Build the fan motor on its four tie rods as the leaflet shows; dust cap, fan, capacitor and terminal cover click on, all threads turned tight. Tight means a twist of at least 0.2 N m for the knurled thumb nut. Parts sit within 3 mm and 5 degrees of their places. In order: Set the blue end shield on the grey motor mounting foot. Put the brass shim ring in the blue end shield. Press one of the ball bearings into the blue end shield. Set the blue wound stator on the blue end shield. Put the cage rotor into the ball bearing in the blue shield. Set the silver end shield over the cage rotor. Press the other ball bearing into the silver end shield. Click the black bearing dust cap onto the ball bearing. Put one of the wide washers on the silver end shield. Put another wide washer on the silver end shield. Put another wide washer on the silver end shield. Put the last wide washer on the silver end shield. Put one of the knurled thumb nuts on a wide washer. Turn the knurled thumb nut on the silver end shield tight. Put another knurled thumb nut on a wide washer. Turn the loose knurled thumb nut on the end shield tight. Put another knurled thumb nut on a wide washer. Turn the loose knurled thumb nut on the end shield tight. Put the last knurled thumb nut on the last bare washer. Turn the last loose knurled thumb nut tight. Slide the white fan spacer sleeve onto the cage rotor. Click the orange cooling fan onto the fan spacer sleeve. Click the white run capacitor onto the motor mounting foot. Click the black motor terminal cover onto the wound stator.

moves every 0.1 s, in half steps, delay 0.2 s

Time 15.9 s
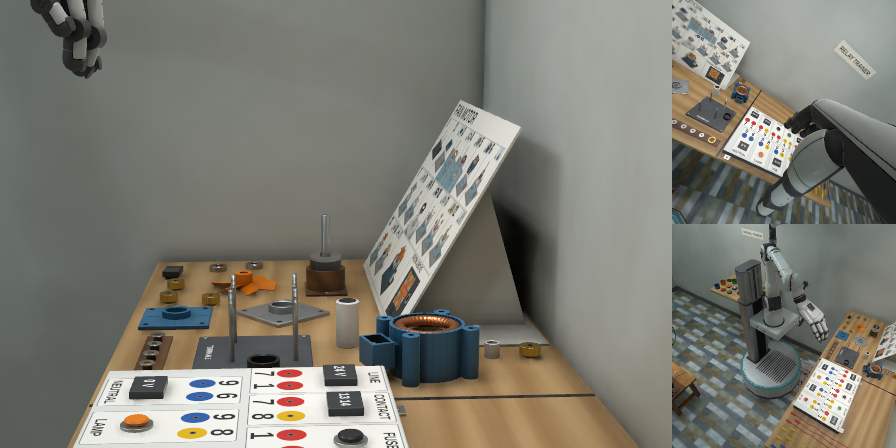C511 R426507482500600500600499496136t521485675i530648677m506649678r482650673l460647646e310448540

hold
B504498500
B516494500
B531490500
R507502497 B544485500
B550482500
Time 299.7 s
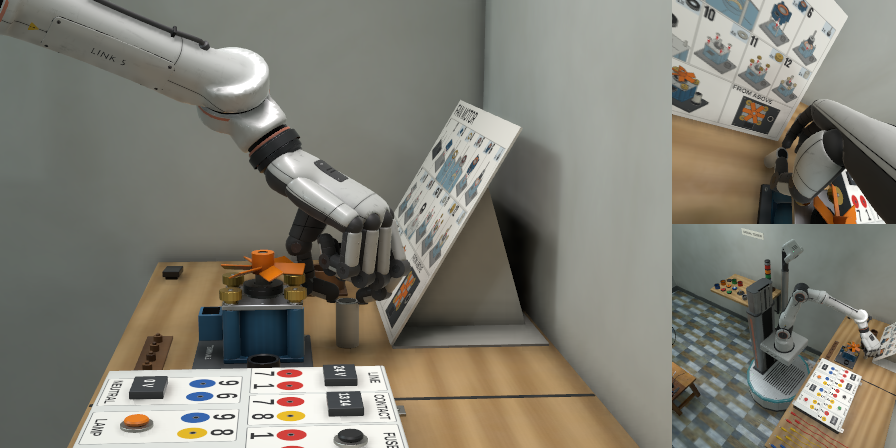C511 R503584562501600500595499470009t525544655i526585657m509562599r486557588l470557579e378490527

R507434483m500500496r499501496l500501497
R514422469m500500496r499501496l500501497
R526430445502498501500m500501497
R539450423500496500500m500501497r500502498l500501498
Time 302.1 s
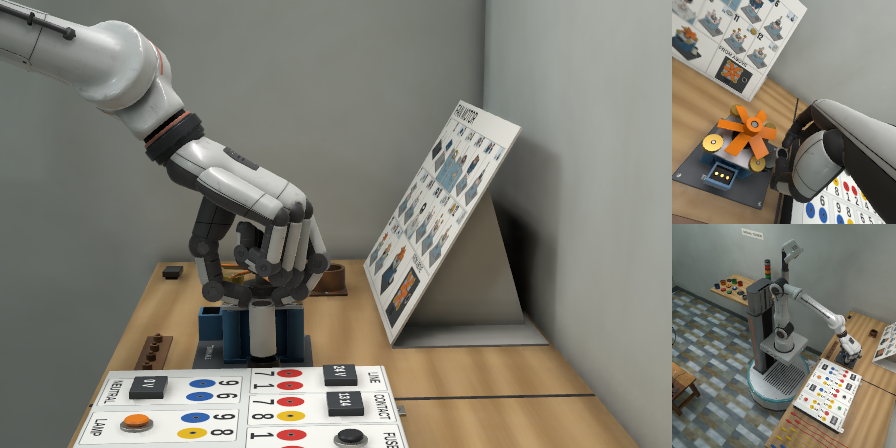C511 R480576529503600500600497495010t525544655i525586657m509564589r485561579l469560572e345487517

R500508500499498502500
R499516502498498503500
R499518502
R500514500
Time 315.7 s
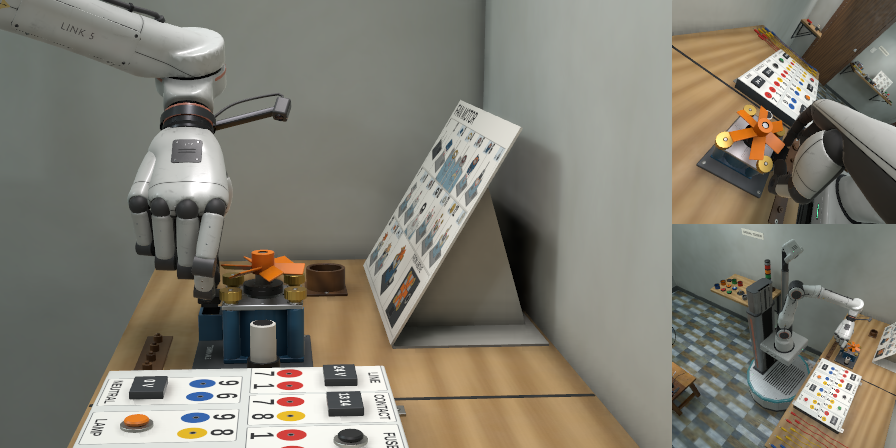C511 R462577548501600501505501400018t525539655i524591657m509564589r485561580l469559572e370488527

hold
R498502499497500493500
R496504499495498487500
R496506499493496483500
R495506497493498483500
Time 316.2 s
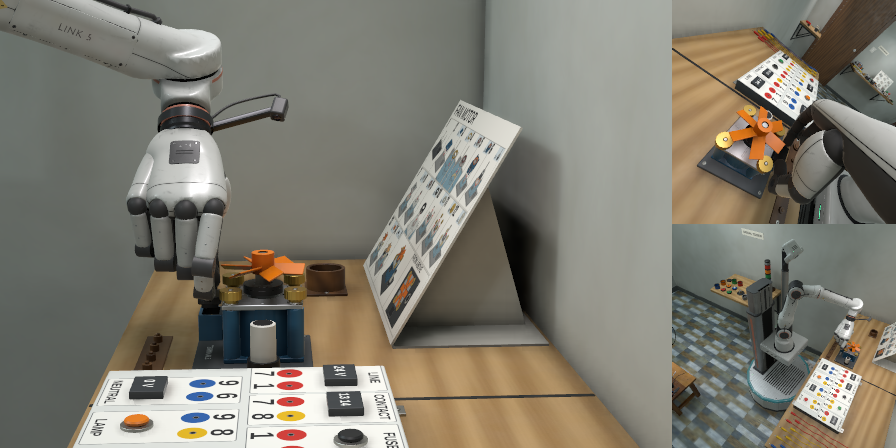C511 R462578548503600500505500400018t525539655i524591657m509564589r485561580l469559572e369488527

R497508498496500488500
R498508499499500494500
R497504501
hold
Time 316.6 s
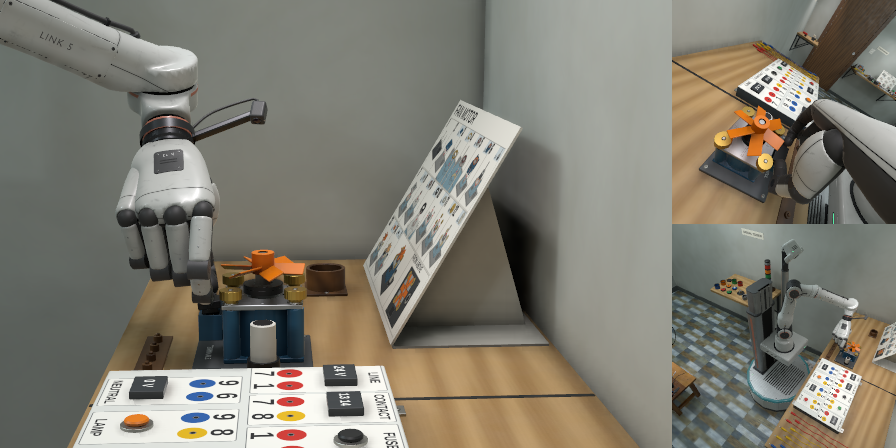C511 R462580548515599496506495400018t525539655i524591657m509564589r485561580l469559572e366487525

R497502501501500503500
R498500499502500504500t500517493
R499500497505500511500
R502500497507500517500
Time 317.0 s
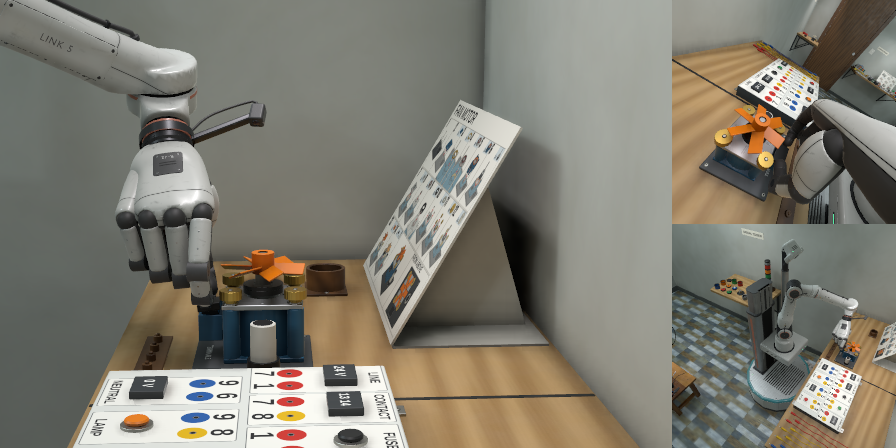C511 R462580548514599496507495400017t525539655i524591657m509564589r485561580l469559572e366487526

R502500497507500517500
R502500497505500513500
hold
R499500497
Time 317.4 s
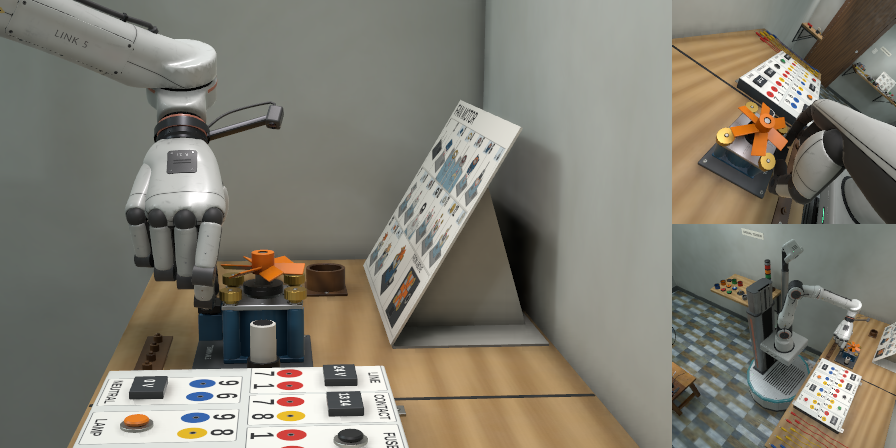C511 R462580548504600500507499400017t525539655i524592658m509564589r485561580l469559572e369488526

hold
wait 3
R498510499t501519492i504481491
R498520499t502527487i506473486
R498530499502500501500t502529487i505472485
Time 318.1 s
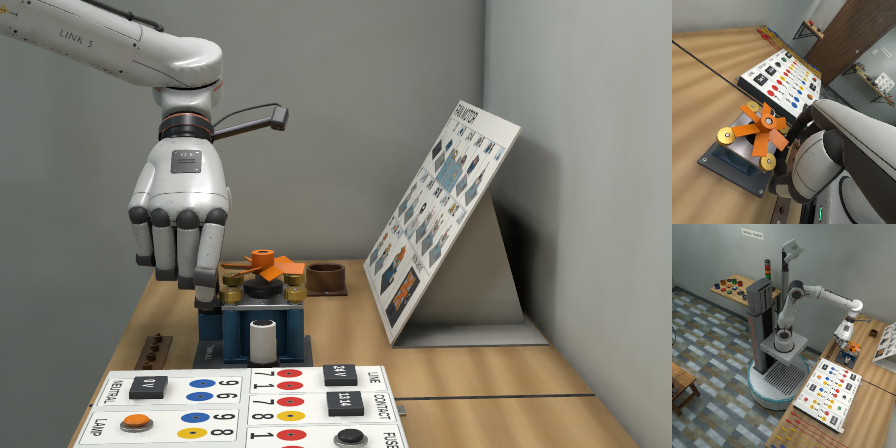C511 R462580548501600500507500400017t525539655i524592658m509564589r485561580l469559572e370488527

R503534499t502528488i498472485
R510534502
hold
R496520499
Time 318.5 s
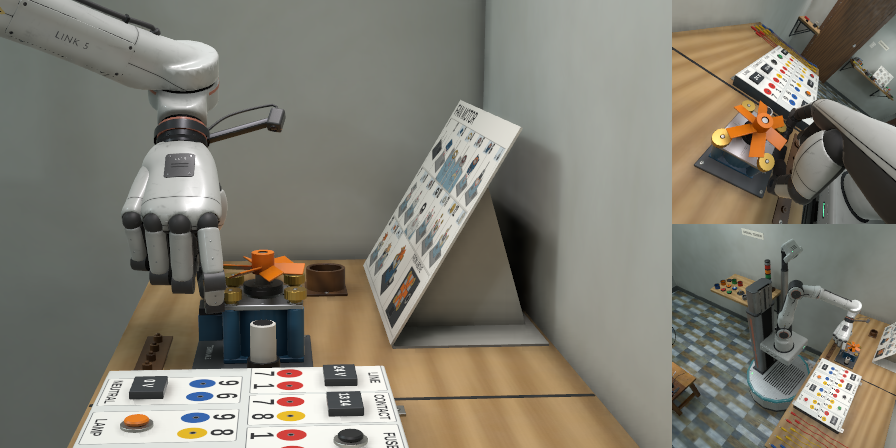C511 R462582548504600501503501400018t524539654i532591656m509564589r485561580l469559572e370488527

R494508501
R494498501
R494492501
R494490501
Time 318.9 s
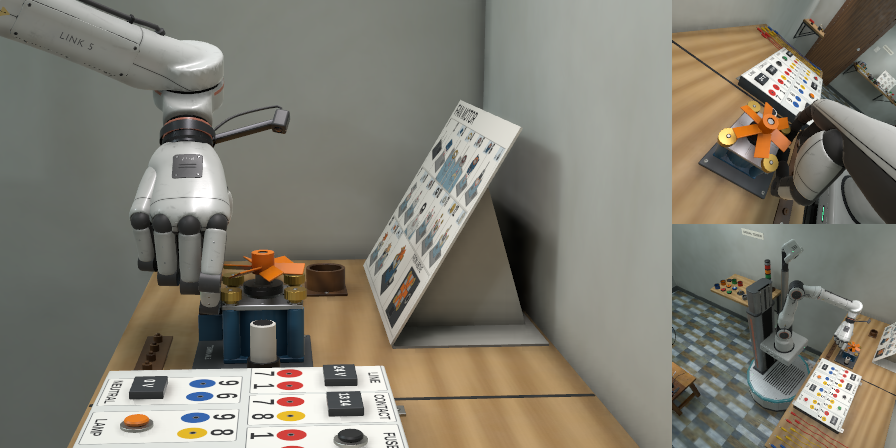C511 R463582548502600501507501400018t521538654i527591656m509564589r485561580l469559572e370488527

hold
Rt505529486i504472484
hold
Rt504523490i503478489
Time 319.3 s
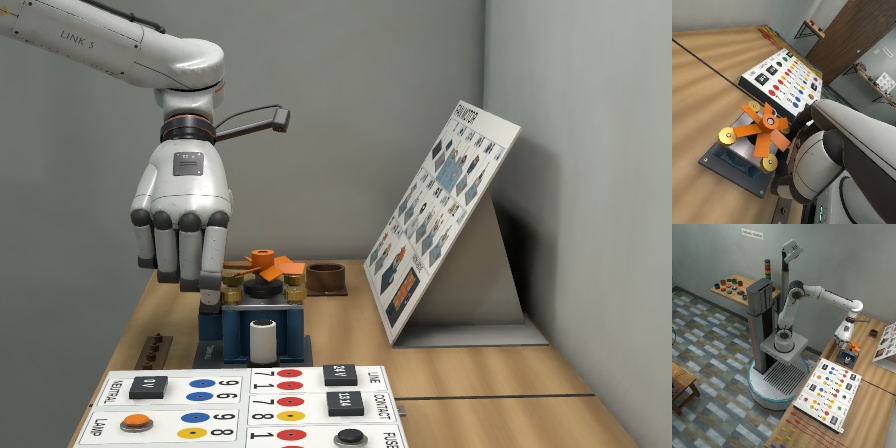C511 R463581548501600501507501400018t522539656i526591657m509564589r485561580l469559572e370488527

R494494501t502508497i503492497
R494496501t501500500i501500500
Rt500499500i501501500
R497498501t499497500i500502500
R498500499t499496500i500503500
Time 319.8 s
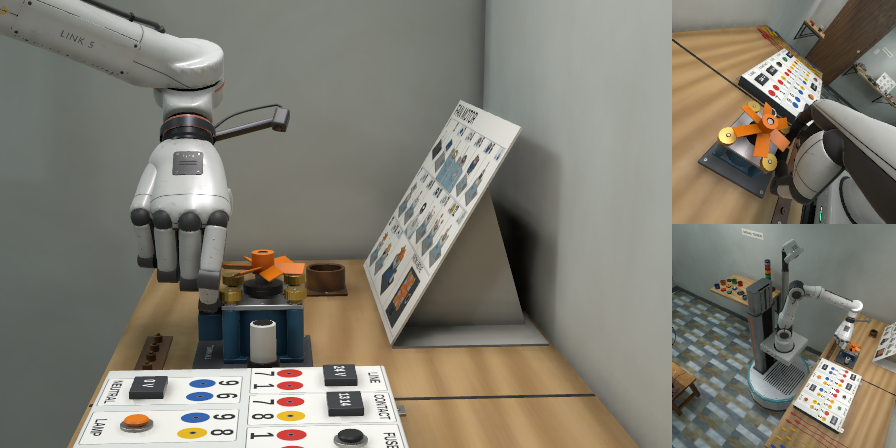C511 R462581548501600501507501400018t522539656i526591658m509564589r485561580l469559572e370488527

Rt499495499i499507499m500499502r500499502l500499502
R498488499t501499499i499505499m500499508
R497472498i499503499m500499508r500497508l501498507
R487458498t502502500i499500500m500500509r500498506l501499505
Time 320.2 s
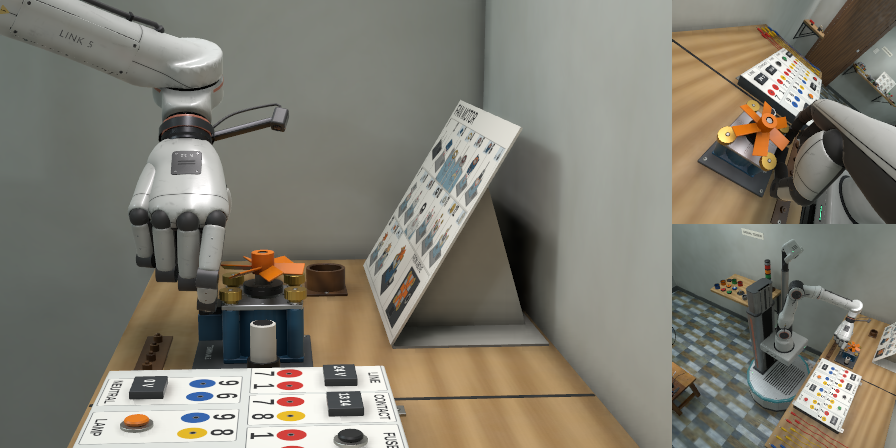C511 R462581548501600501507501400024t521535656i525595657m509564590r485560580l469559573e370488527

R475450497m500499507l502497505
R463436497m500499506r500500503l501498504
R455426495r500500503
R449422496m500500502r500500503l500500503
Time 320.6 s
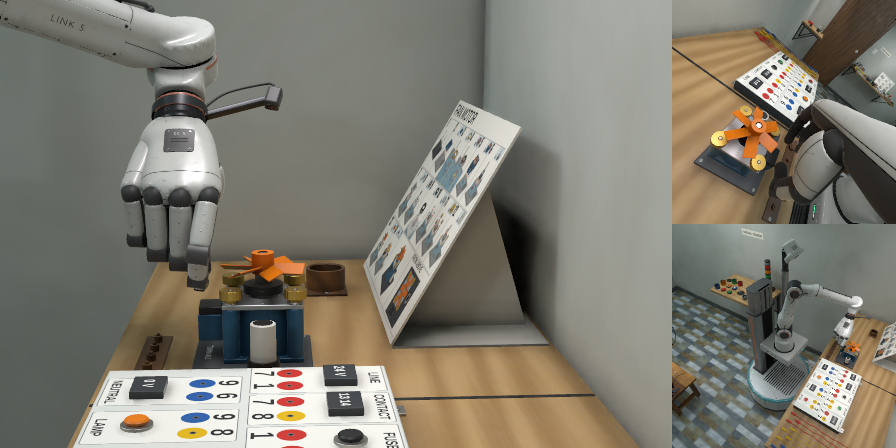C511 R459573548501600501507501400023t523536655i524598657m509563601r486558587l469556579e366487525

R451428497r500500503
R456440496r500500503l500501502
R462456498
R475480497
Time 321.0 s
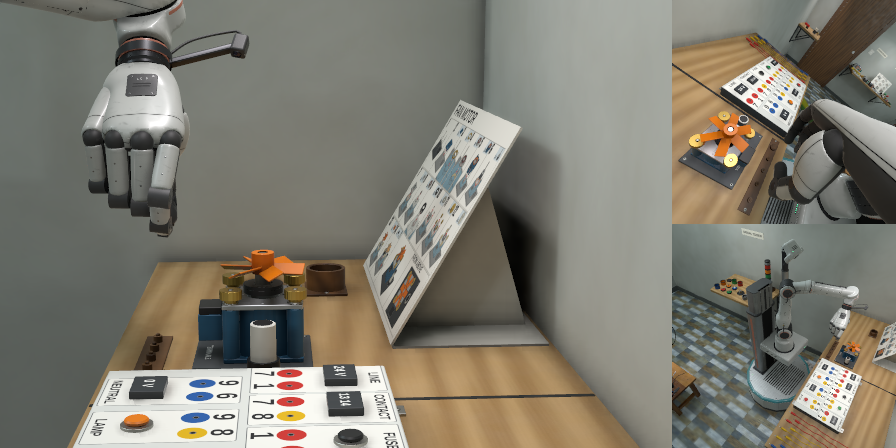C511 R449557547502600501507501400023t523536655i524598657m509562605r486558591l469555584e357486519

R484498499l501500500
hold
hold
hold
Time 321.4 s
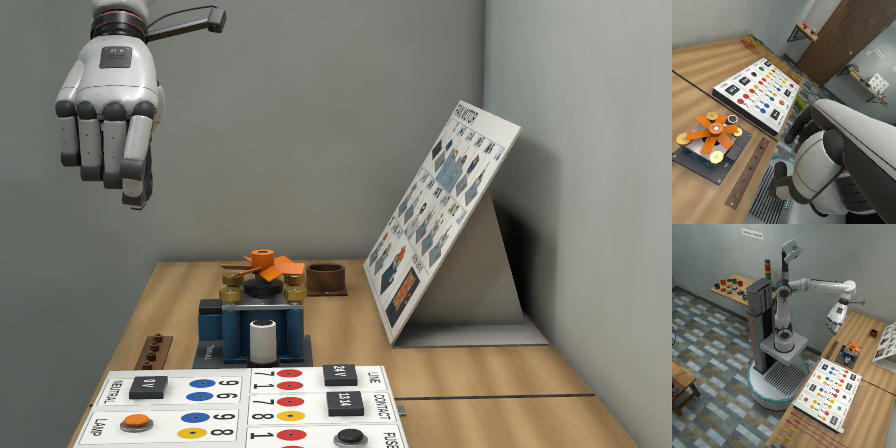C511 R444552547502600501507501400023t523536655i524598657m509562605r486558593l469556585e353486516

hold
hold
hold
hold
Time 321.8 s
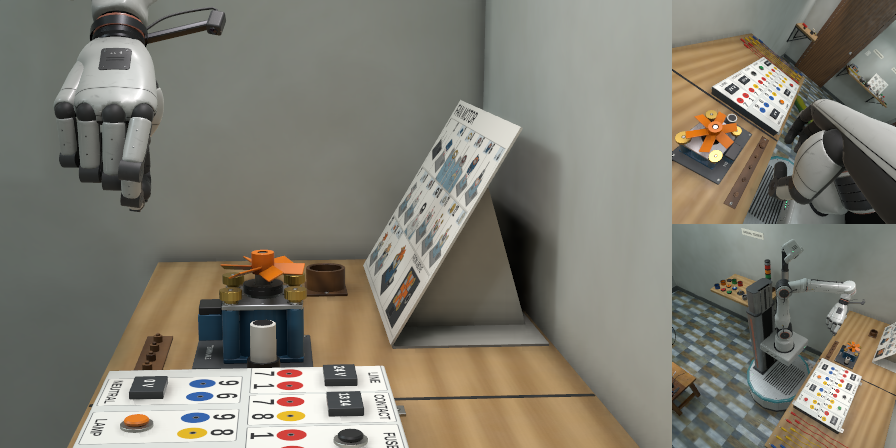C511 R443552547501600501507501400023t523536655i524598657m509562605r486558593l470556585e353486516

hold
hold
hold
hold
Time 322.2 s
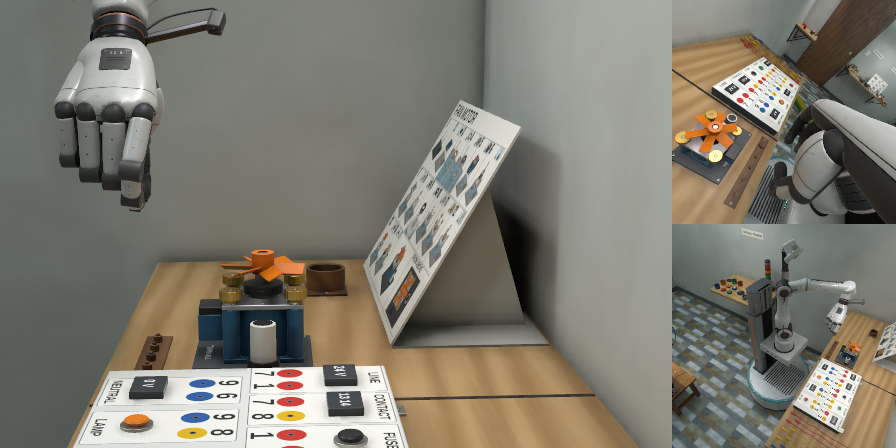C511 R443552547501600501507501400023t523536655i524598657m509562605r486558593l470556585e353486516

hold
hold
hold
hold
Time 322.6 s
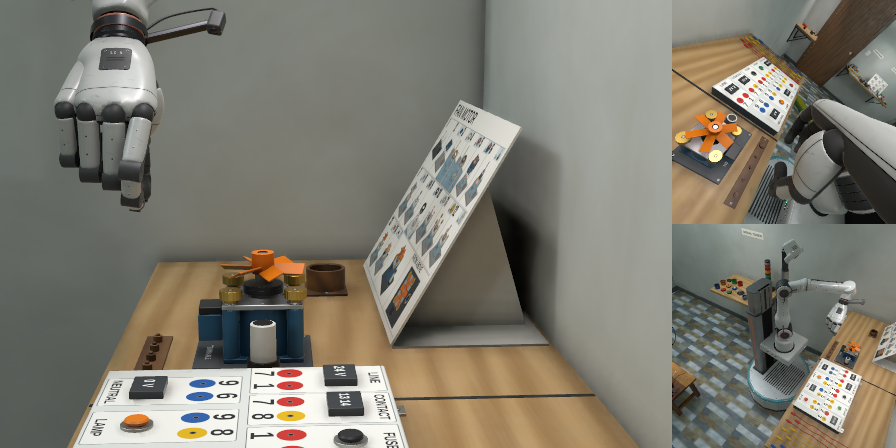C511 R443552547501600501507501400023t523536655i524598657m509562605r486558593l470556585e353486516

done
